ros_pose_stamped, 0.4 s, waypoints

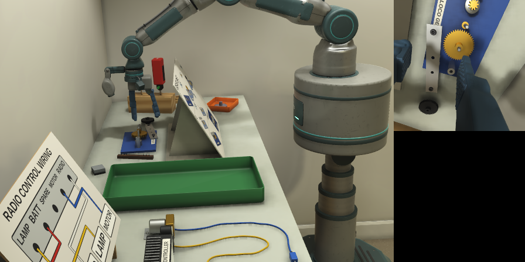R 752 60 89, 2 1 -100, 100 7 2, 64. Base. Camera 548 1839 657, 0 -94 -34, -100 2 -5
pose: {position: {x: 0.7523, y: 0.0604, z: 0.0888}, orientation: {x: 0.682, y: 0.731, z: 0.010, w: 0.007}}
gripper: {position: 0.0637}
base: {forward: 0.0000, left: 0.0000, turn_left: 0.000}

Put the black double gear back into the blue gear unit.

pose: {position: {x: 0.7441, y: -0.0237, z: 0.0941}, orientation: {x: 0.620, y: 0.784, z: 0.015, w: 0.009}}
gripper: {position: 0.0640}
base: {forward: 0.0000, left: -0.0001, turn_left: 0.000}
